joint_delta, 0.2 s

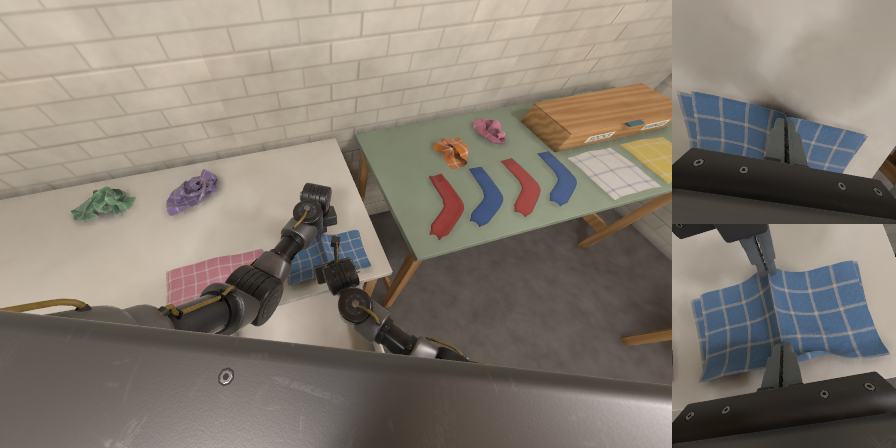R joints 9 -3 -57 85 28 -64 7, 440 58 839, 48 20 -86, 38 -92 0, 2. L joints 26 -8 -18 63 12 -89 30, 559 108 839, 2 1 -100, 38 -93 -1, 2. Torso joints 915. Base. Head 6 57. Camera 119 7 1597, 54 5 -84, 10 -99 0

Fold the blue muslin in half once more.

R509512471539542474492498 L495511475554510461508503 B500500500 E500500
